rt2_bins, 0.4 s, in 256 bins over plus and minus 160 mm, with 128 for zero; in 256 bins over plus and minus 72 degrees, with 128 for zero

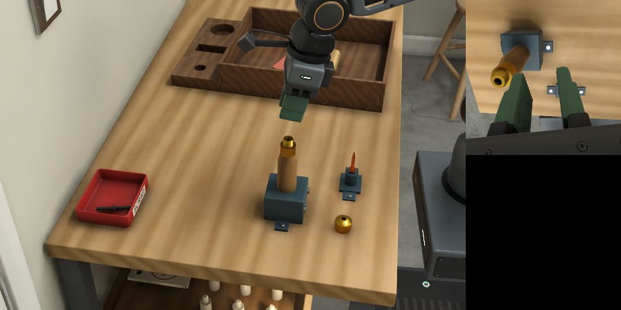R 446 127 188, 21 7 -97, 7 -100 -6, 29. Base. Camera 418 1068 835, 11 -77 -62, -99 -12 -2

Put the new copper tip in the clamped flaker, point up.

0 60 114 100 123 141 131 177 128 128 128
